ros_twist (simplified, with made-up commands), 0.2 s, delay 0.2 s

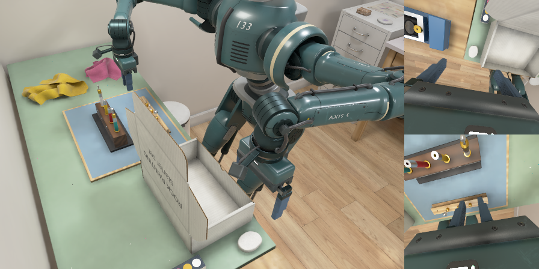R 396 -224 136, 1 -1 -100, -3 -100 1, 28. L 365 461 249, 0 0 -100, 0 -100 0, 110. Base. Camera 699 762 801, -40 -63 -67, -85 52 2

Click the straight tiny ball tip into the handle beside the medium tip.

right_twist: {linear: {x: -0.076, y: 0.027, z: -0.080}, angular: {x: 0.00, y: 0.00, z: 0.00}}
right_gripper: {position: 0.028}
left_twist: {linear: {x: 0.000, y: 0.000, z: 0.000}, angular: {x: 0.00, y: 0.00, z: 0.00}}
left_gripper: {position: 0.110}
cmd_vel: {linear: {x: 0.000, y: 0.000}, angular: {z: 0.00}}
